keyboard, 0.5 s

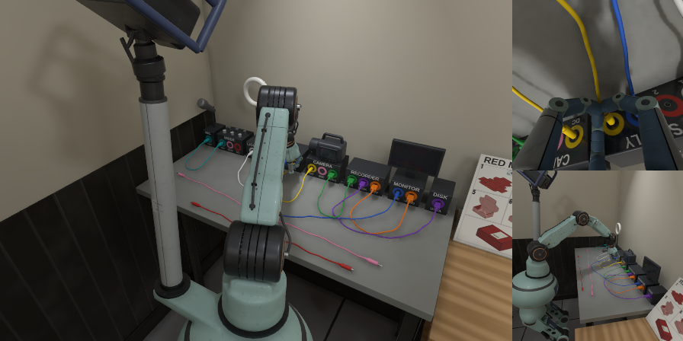R 113 752 1151, 13 97 20, -4 -19 98, 0, tips 0 0 130, 8 7 131, -8 5 130. Base. Camera 786, -2 54 84, 100 4 0

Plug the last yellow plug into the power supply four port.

> z26
